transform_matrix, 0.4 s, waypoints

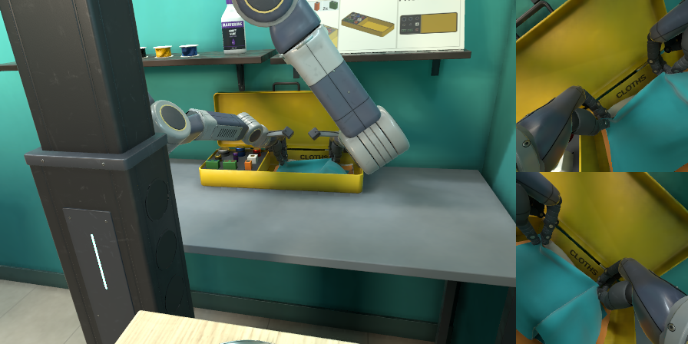R 547 -290 42, 30 10 -95, 92 24 32, 0, tips 15 45 122, 23 56 125, 6 52 123, -10 43 56, -22 42 51. L 541 -124 43, 33 -14 -93, -93 10 -35, 0, tips 14 -38 126, 23 -50 126, 8 -51 126, -10 -43 56, -22 -42 51. Base. Camera -551 -370 480, 88 27 -39, 26 -96 -6
right matrix: -0.258 0.918 0.300 0.547 0.966 0.239 0.101 -0.290 0.021 0.316 -0.949 0.042; gripper: 0.000; thumb: 0.015 0.045 0.122; index: 0.023 0.056 0.125; middle: 0.006 0.052 0.123; ring: -0.010 0.043 0.056; little: -0.022 0.042 0.051
left matrix: -0.144 -0.933 0.330 0.541 -0.985 0.102 -0.141 -0.124 0.098 -0.345 -0.933 0.043; gripper: 0.000; thumb: 0.014 -0.038 0.126; index: 0.023 -0.050 0.126; middle: 0.008 -0.051 0.126; ring: -0.010 -0.043 0.056; little: -0.022 -0.042 0.051
base: 0.000 0.000 0.000

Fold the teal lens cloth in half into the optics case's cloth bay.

right matrix: -0.259 0.917 0.305 0.547 0.966 0.239 0.100 -0.289 0.019 0.320 -0.947 0.041; thumb: 0.017 0.052 0.119; index: 0.022 0.050 0.122; middle: 0.005 0.050 0.122; ring: -0.011 0.043 0.056; little: -0.022 0.042 0.052
left matrix: -0.146 -0.930 0.338 0.541 -0.984 0.103 -0.143 -0.124 0.098 -0.353 -0.930 0.042; thumb: 0.016 -0.059 0.118; index: 0.021 -0.041 0.122; middle: 0.006 -0.043 0.121; ring: -0.010 -0.043 0.057; little: -0.022 -0.042 0.052
